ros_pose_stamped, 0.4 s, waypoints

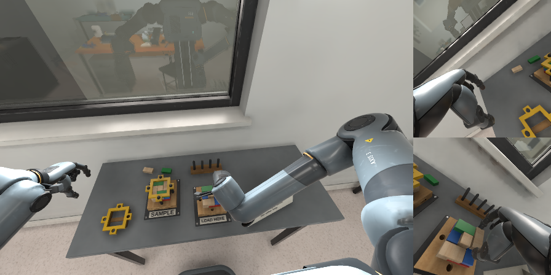R 423 -97 888, -1 0 -100, 99 -17 -1, 28, tips 17 16 124, 26 76 125, 6 45 63, -14 43 57. L 454 395 999, 0 -1 -100, -100 1 0, 41, tips 17 -7 123, 27 -85 125, 6 -44 74, -13 -40 67. Base. Camera 130 -10 1516, 68 -9 -72, -13 -99 0
right_pose: {position: {x: 0.4232, y: -0.0968, z: 0.8879}, orientation: {x: -0.764, y: -0.645, z: 0.005, w: 0.002}}
right_gripper: {position: 0.0275}
right_thumb: {thumb_x: 0.0165, thumb_y: 0.0162, thumb_z: 0.1236}
right_index: {index_x: 0.0261, index_y: 0.0756, index_z: 0.1249}
right_middle: {middle_x: 0.0056, middle_y: 0.0448, middle_z: 0.0634}
right_ring: {ring_x: -0.0135, ring_y: 0.0426, ring_z: 0.0569}
left_pose: {position: {x: 0.4542, y: 0.3953, z: 0.9986}, orientation: {x: 0.703, y: -0.711, z: 0.003, w: 0.001}}
left_gripper: {position: 0.0408}
left_thumb: {thumb_x: 0.0165, thumb_y: -0.0071, thumb_z: 0.1234}
left_index: {index_x: 0.0270, index_y: -0.0849, index_z: 0.1249}
left_middle: {middle_x: 0.0056, middle_y: -0.0438, middle_z: 0.0744}
left_ring: {ring_x: -0.0131, ring_y: -0.0403, ring_z: 0.0667}
base: {forward: 0.0000, left: 0.0000, turn_left: 0.000}

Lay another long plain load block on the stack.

right_pose: {position: {x: 0.4232, y: -0.0968, z: 0.8839}, orientation: {x: -0.765, y: -0.643, z: 0.004, w: 0.002}}
right_gripper: {position: 0.0122}
right_thumb: {thumb_x: 0.0190, thumb_y: 0.0292, thumb_z: 0.1219}
right_index: {index_x: 0.0252, index_y: 0.0634, index_z: 0.1227}
right_middle: {middle_x: 0.0056, middle_y: 0.0448, middle_z: 0.0633}
right_ring: {ring_x: -0.0134, ring_y: 0.0426, ring_z: 0.0568}
left_pose: {position: {x: 0.4542, y: 0.3960, z: 0.9978}, orientation: {x: 0.703, y: -0.711, z: 0.003, w: 0.001}}
left_gripper: {position: 0.0404}
left_thumb: {thumb_x: 0.0166, thumb_y: -0.0071, thumb_z: 0.1235}
left_index: {index_x: 0.0265, index_y: -0.0845, index_z: 0.1249}
left_middle: {middle_x: 0.0056, middle_y: -0.0439, middle_z: 0.0746}
left_ring: {ring_x: -0.0132, ring_y: -0.0404, ring_z: 0.0662}
base: {forward: 0.0001, left: 0.0000, turn_left: 0.001}
